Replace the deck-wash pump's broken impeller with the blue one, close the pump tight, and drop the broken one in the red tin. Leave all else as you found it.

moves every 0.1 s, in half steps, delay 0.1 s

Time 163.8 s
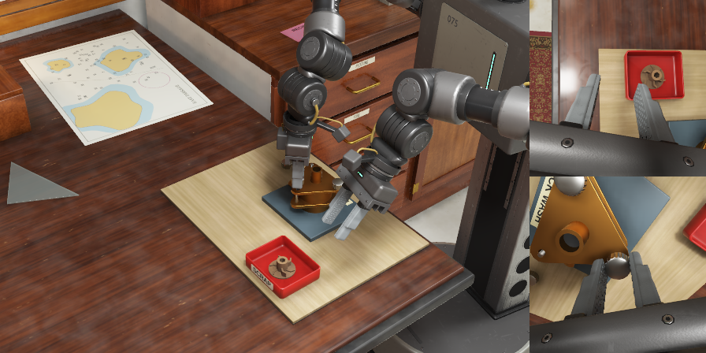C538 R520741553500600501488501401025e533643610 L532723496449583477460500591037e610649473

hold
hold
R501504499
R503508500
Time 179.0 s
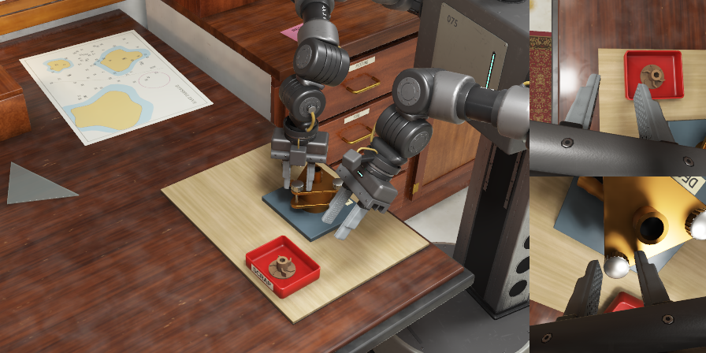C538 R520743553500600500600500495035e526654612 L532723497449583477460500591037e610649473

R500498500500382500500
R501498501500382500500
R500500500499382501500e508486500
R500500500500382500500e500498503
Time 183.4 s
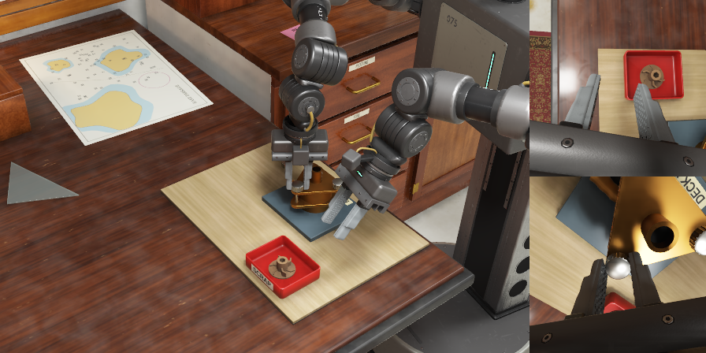C538 R519743553500600500600500491025e524657612 L532723497449583477460500591037e610649473

R501500499500620500500
R500500497500610500500e493518502
R499500499500570500500
hold
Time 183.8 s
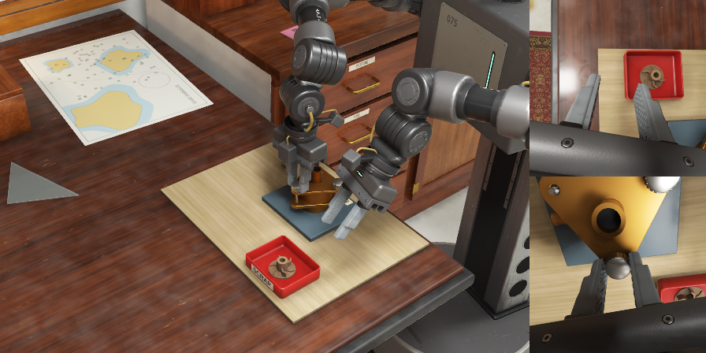C538 R520744553500600501561500421025e523659612 L532723497449583477460500591037e610649473

hold
hold
R499500499500452500510
R499500499500404500500e510474501
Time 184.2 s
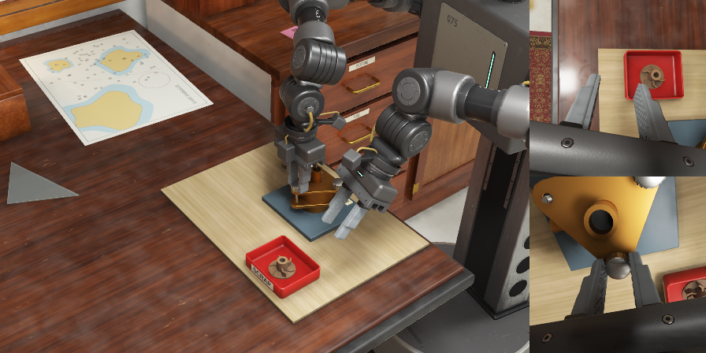C538 R520744553500600501561500420025e523659612 L532723497449583477460500591037e610649473

R499500499499382501500
R500500500500378500500
R501500501500380500500
R500498500500382500500e518468498
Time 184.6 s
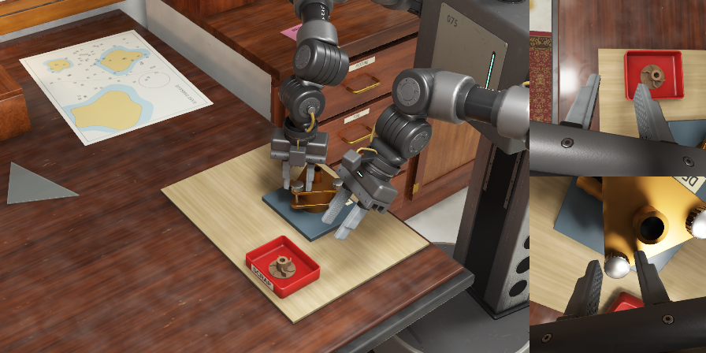C538 R520744553500600500600500494035e525654612 L532723497449583477460500591037e610649473

R499500501500384500500
R500498500500384500500
R500498500500384500500e510484498
R499500501500384500500e501494501
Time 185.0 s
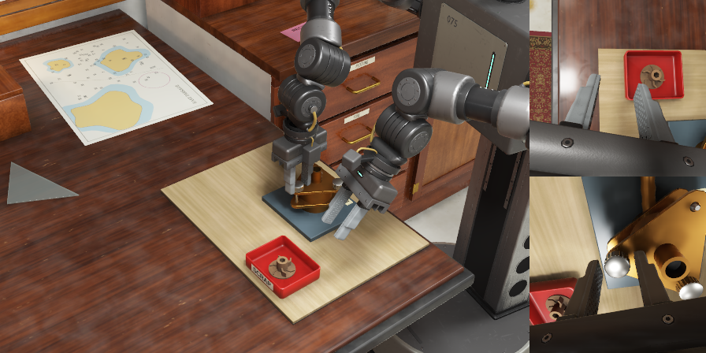C538 R520743553500600500568500573035e529649611 L532723497449583477460500591037e610650473

R499500501500384500500e497502503
R500500500500384500500
R500500500500384500500e501498501
R500498500499384501500e494504503
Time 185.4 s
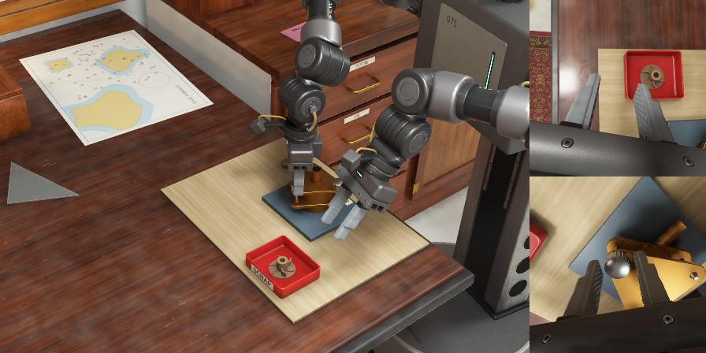C538 R519744553500600501488499599035e530648611 L532723497449583477460500591037e610650473

R500500500499384499500e494504503
R500500500500384500500e499500501
R501500501500382500500e503496500
R501500501500384500500e501498501
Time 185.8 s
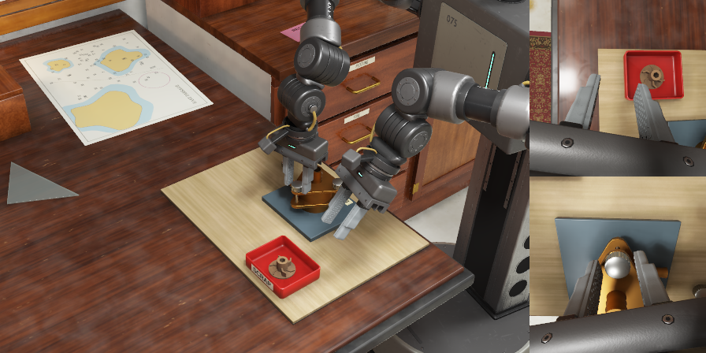C538 R519744553500600500416500555035e529648611 L532723497449583477460500591037e610649473

R500500500500384500500e499502501
R500500500500384500500e497504500
R500500500500382500500e499500501
R500500500500382500500e503496500
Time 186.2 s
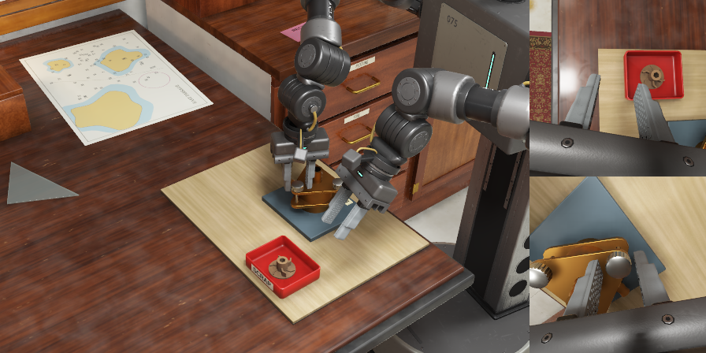C538 R519744553500600500404500471035e529648611 L532723497449583477460500591037e610649473

R500500500500382500500e501498501
R500498500500396500481e496506502
R500500500500476500500
R500500500500560500500
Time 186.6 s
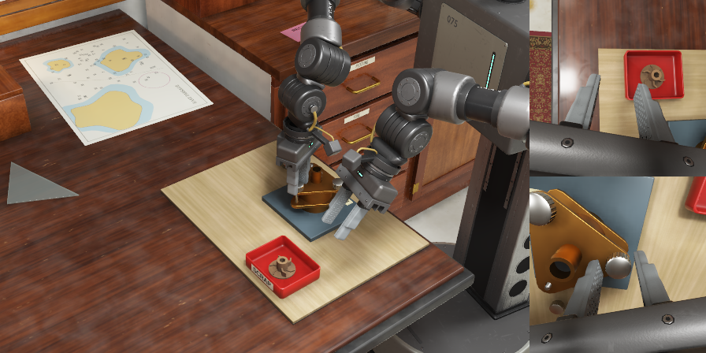C538 R520743553500600500450500413035e529648611 L532723497449583477460500591037e610650473

R500500500500600500500
R499500501500608500500
R500500503500608500500
R500500503500608500500
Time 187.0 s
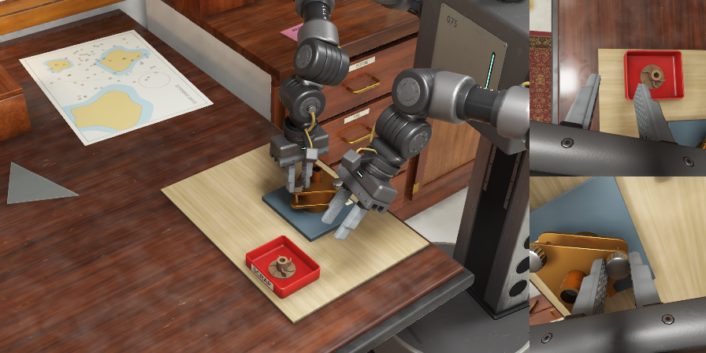C538 R519744553500600500405500468025e526653612 L532723497449583477460500591037e610650473

R501500501500610500500e490520502
R501500501500608500500e496512499
R501500501500606500500e499502501
R501500501500608500500e499502501
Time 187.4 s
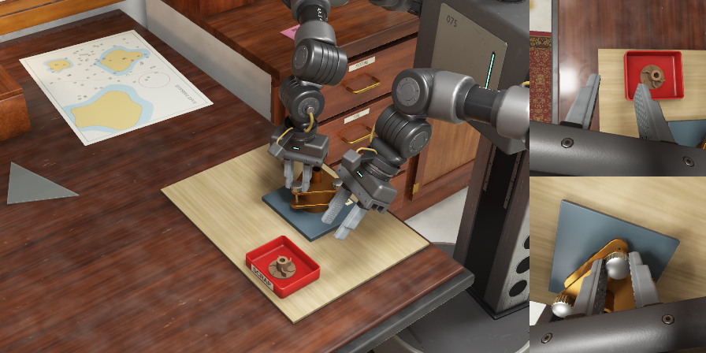C538 R519744553500600500411500546025e524657612 L532723497449583477460500591037e610649473

R501500501500608500500e499498504
R501500501500606500500e503494500
R501500501500608500500e501496501
R503500500499608499500e499500501
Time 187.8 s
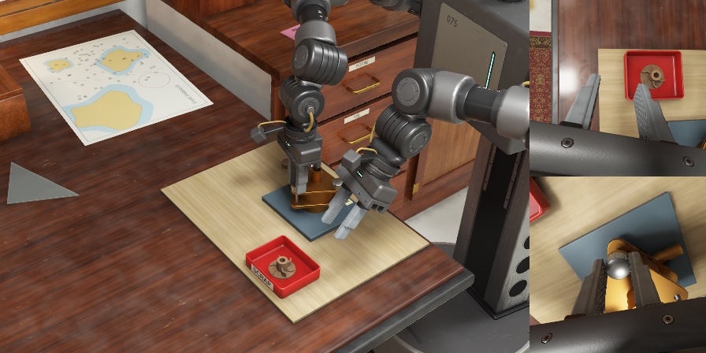C538 R519744553499600500472500596025e524657612 L532723497449583477460500591037e610649473

R503500500499608499500e500500500
R503500500499604499500e499500501
R503500500499586499500
R503500500499566499500e499498501
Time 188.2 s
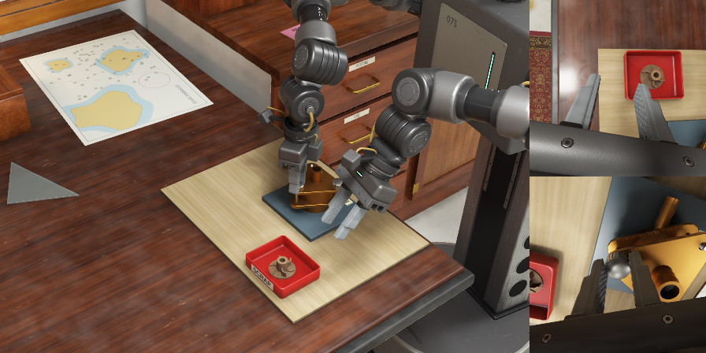C538 R519744553500600500547500588025e524657612 L532723497449583477460500591037e610650473

R503500500499556499500
R503500500500554500500
R503500500500554500500e500500500
R501500499500554500500
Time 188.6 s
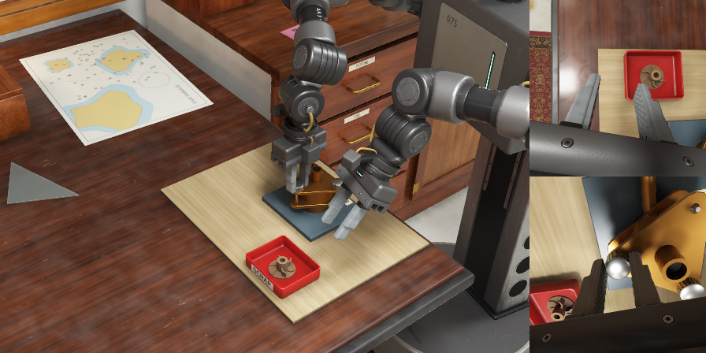C538 R519744553500600500580500561025e524657612 L532723497449583477460500591037e610649473

R501500499500554500500e500502500
R501500499499554499500e499500501
R501500499499554499500e500498500
R501500499500556500500
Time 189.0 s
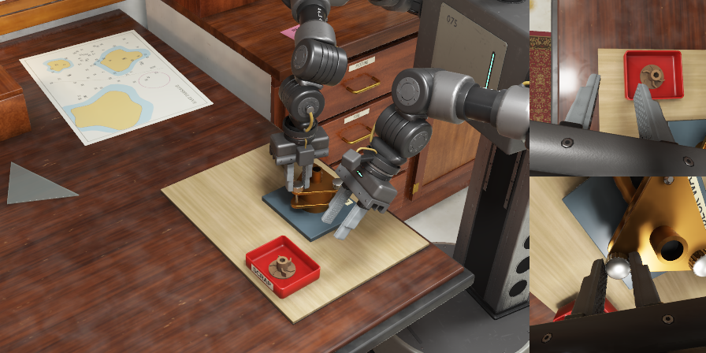C538 R519744553500600500597500524025e524657612 L532723497449583477460500591037e610649473

R501500499500554500500e501496501
R500500500500554500500
R501500501500554500500e499502501
R501500501500556500500e500500500
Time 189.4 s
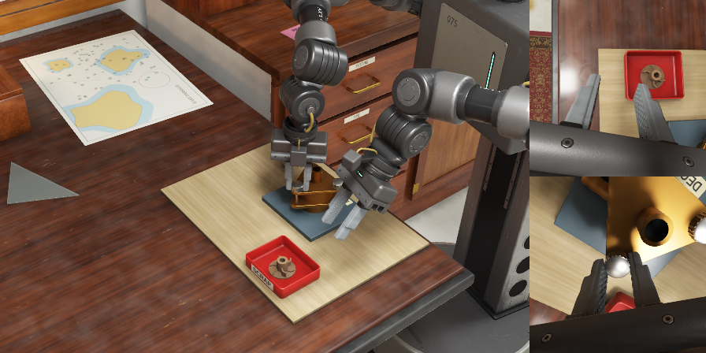C538 R519744553500600500599500484024e524657612 L532723497449583477460500591037e610649473

R501500501500556500500e501496501
R501500501500554500500
R500500500500482500500
hold
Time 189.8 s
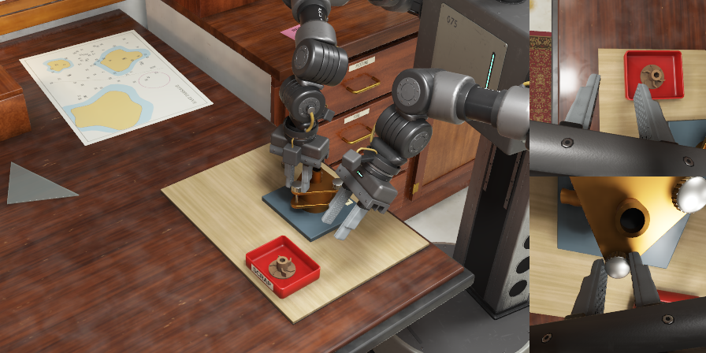C538 R519744553499600500588501452025e524657612 L532723497449583477460500591037e610650473

hold
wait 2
R501498501500498500511
hold
hold
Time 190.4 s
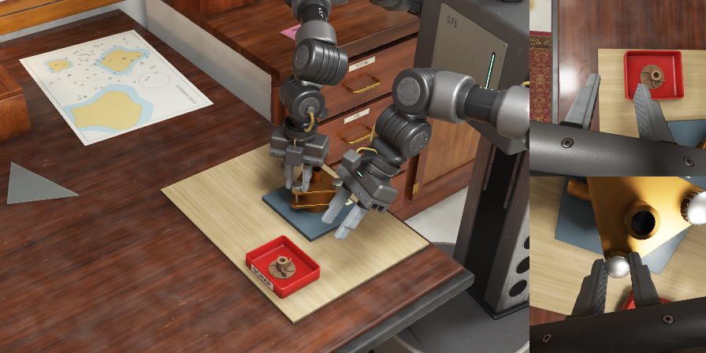C538 R519744553500600500594500466026e524656612 L532723497449583477460500591037e610650473

R500500500500498500500
R500492500500490500500
R500474500500472500500
R499456504500450500500
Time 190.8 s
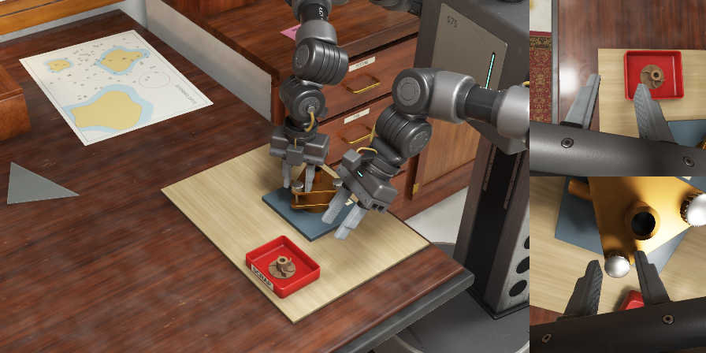C538 R519743553500600500595500470035e525656612 L532723497449583477460500591037e610650473

R501444514500430500500
R497446536500414500500
R493468564500408500500
R490488585501404499500
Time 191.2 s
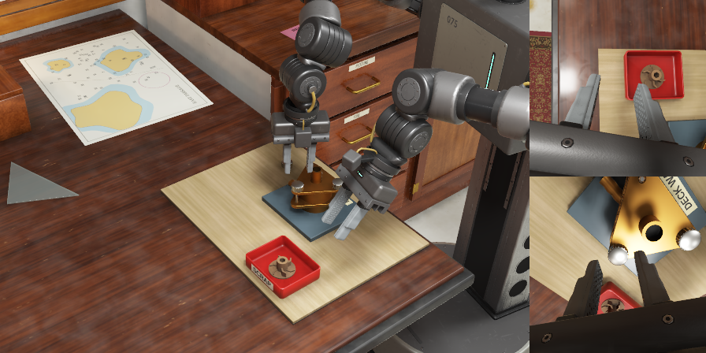C538 R519733556500600500598500518035e526646617 L532723496449583477460500591037e610650473

R489498595501406499500
R490500597500408500500e480462584
R490500597500406500500
R492502592500404500500
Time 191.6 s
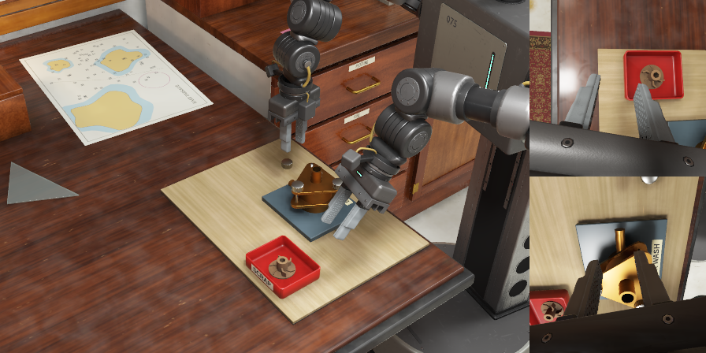C538 R517731576500600500563500577035e521638634 L532723497449583477460500591037e610650473

R491512584500404500500
R493528567500406500500
R497548545500406500500
R498564526501408501500e475540504
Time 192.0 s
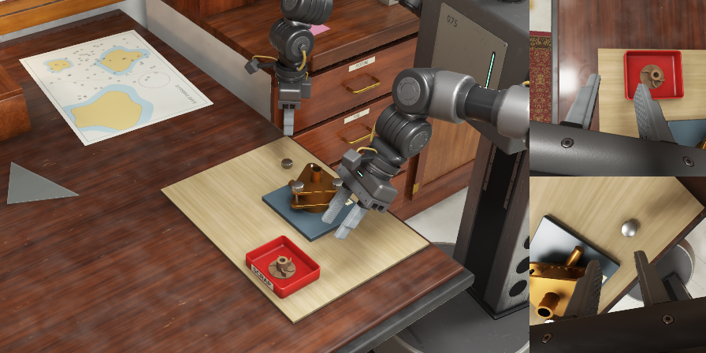C538 R515734594500600499497501600035e518634649 L532723497449583477460500591037e610650473

R499574510501410501500e470558492
R499574501500418500500e470564489
R500562500500436500500e478550488
R500542500500456500500e488530489
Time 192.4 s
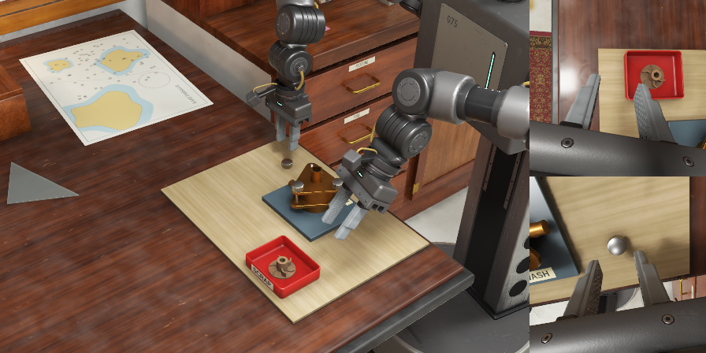C538 R515749597500600500436500577035e512645649 L532723497449583477460500591037e610650473

R500518500500480500500
hold
hold
R500498500500500500500
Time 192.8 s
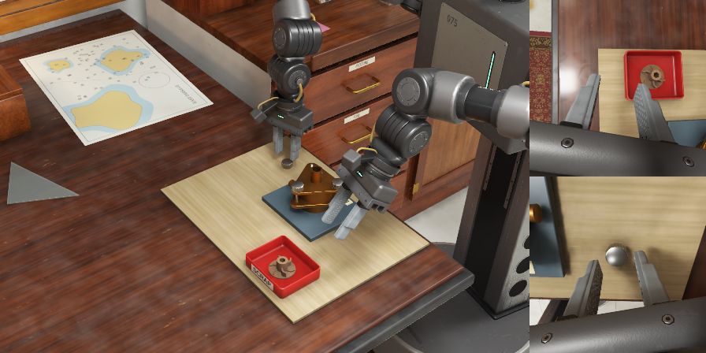C538 R515755597500600500422500563035e510649647 L532723497449583477460500591037e610649473

hold
hold
R501514501
R501530501
R501536501
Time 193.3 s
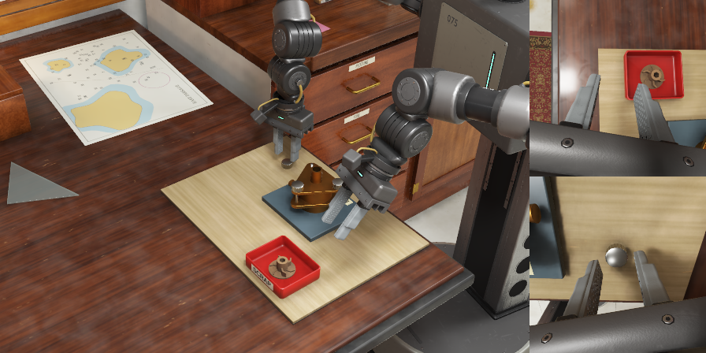C538 R515757597500600500422500563035e510650647 L532723497449583477460500591037e610649473

R500532500
R501518501e493522502
R501506501
hold
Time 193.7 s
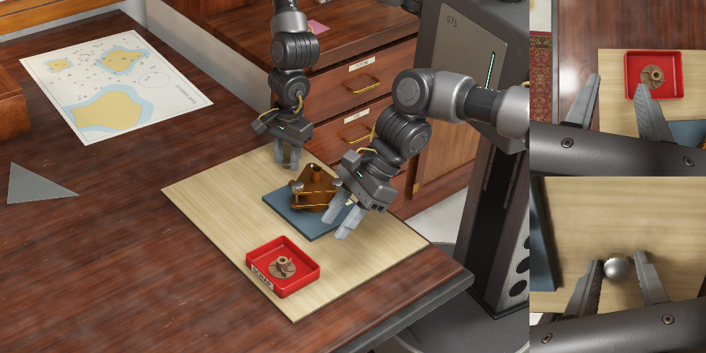C538 R515762597500600500422500563035e508656646 L532723497449583477460500591037e610650473

R501498499500500500480
hold
hold
hold
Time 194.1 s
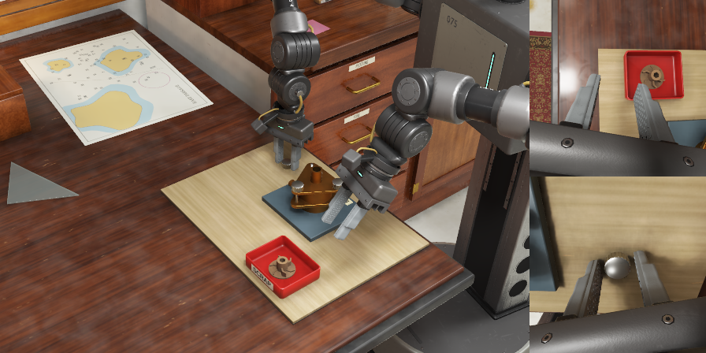C538 R515762597500600500422500563028e508656646 L532723497449583477460500591037e610650473

R499500501
hold
hold
hold
R500482500500478500500
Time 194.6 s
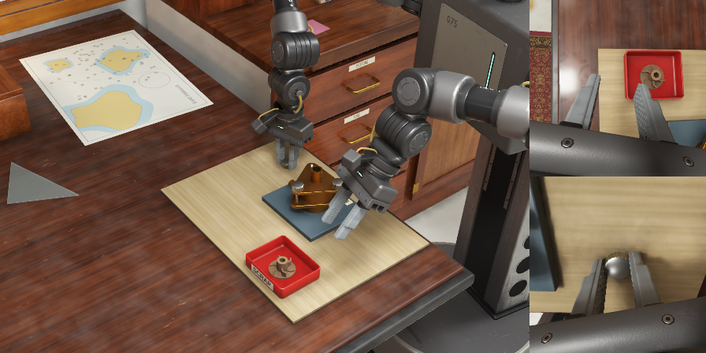C538 R515762597500600500422500563025e508656646 L532723497449583477460500591037e610650473

R500462500499454501500
R501442499499432501500
R503430500500418500500
R503428497500412500500e527436509
